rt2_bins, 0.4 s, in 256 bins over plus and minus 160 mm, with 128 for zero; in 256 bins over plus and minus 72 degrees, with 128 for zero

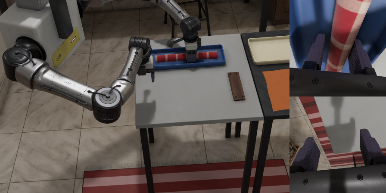R 391 73 121, 0 0 -100, 92 39 0, 70. L 499 385 24, 0 0 -100, -40 92 0, 42. Base. Camera 1024 -1150 1359, -33 63 -70, 92 39 -8

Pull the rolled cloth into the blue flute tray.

0 128 128 128 128 128 128 65 128 128 155 128 128 128 70 128 128 128
